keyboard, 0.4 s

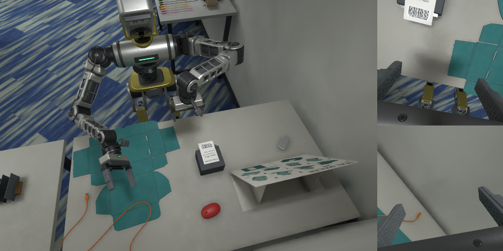R -247 746 210, 42 15 -89, -37 -87 -32, 110. L -6 723 508, 0 100 0, -97 0 -24, 110. Base. Camera 979, 0 84 53, 100 0 0

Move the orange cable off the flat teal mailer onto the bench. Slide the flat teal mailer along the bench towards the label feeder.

R> d11 f78 w3 i30 e14 l20
